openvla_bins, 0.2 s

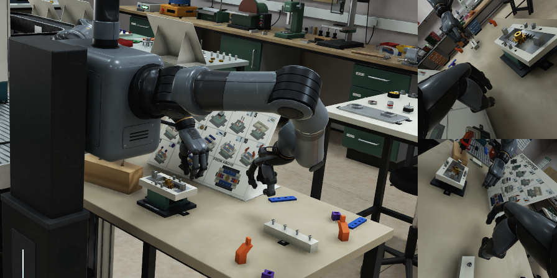R 143 144 1744, -10 95 30, -39 -31 86, 20, tips 18 21 107, 26 71 109, 6 44 74, -13 40 66. L -57 104 1973, -8 95 30, -67 -27 69, 19, tips 17 -29 123, 25 -64 125, 6 -64 125, -13 -41 67. Base. Camera 734, 8 -95 -29

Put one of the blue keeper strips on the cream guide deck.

155 133 150 126 145 133 41 128 129 129 129 128 128 128 128 128 128 128 128 130 132 127 128 130 130 50 128 128 128 128 128 128 128 128 128 128 128 128 128 128 128
